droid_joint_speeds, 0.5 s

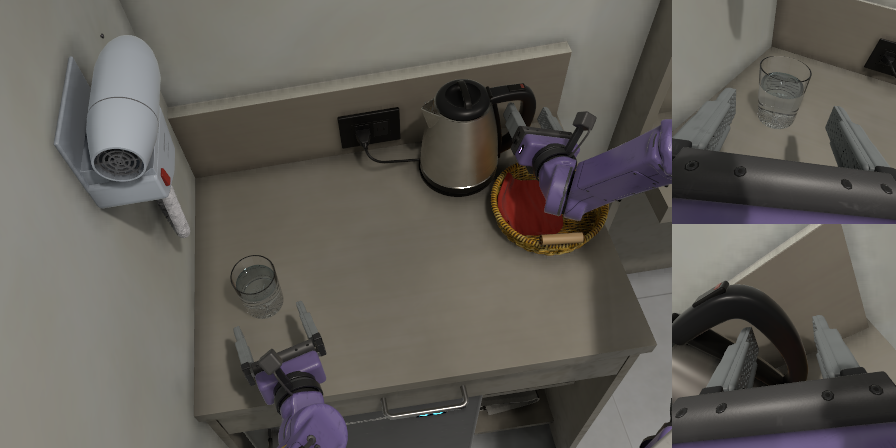R joints 152 47 -26 107 -162 -66 16, 519 -656 131, 70 -69 -17, -70 -63 -34, 58. L joints 108 7 46 93 -20 53 122, 641 -81 102, 85 -49 -21, -50 -87 0, 94. Torso joints 629. Camera 204 147 1023, 42 -39 -82, -78 -61 -11

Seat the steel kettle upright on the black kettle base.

[0.14, -0.76, -0.29, 0.54, 0.14, -0.02, 0.55, 0.38, 0.00, -0.01, 0.00, -0.01, 0.01, 0.00, 0.00, 0.00, -0.001]
